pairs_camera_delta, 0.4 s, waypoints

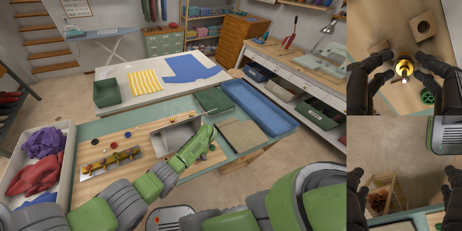R 485 396 538, 0 65 76, -99 8 -7, 126, tips 18 -74 147, 18 74 147, -18 74 147, -18 -74 147. L 171 251 825, 0 65 76, 9 -76 65, 33, tips 19 24 147, 18 -25 147, -18 -25 147, -18 25 147. Base. Camera 826, 0 -65 -76

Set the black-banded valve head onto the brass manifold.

R: position x=-1 y=+0 z=+0 rotation rx=+0.1 ry=+0.0 rz=+0.0 index index_x=+0 index_y=+0 index_z=+0 middle middle_x=+0 middle_y=+0 middle_z=+0 ring ring_x=+0 ring_y=+0 ring_z=+0 | L: position x=+0 y=+0 z=+0 grip=-14 thumb thumb_x=+0 thumb_y=-8 thumb_z=+0 index index_x=+0 index_y=+8 index_z=+0 middle middle_x=+0 middle_y=+7 middle_z=+0 ring ring_x=+0 ring_y=-7 ring_z=+0 | base forward=-1 left=+0 turn_left=+0.0
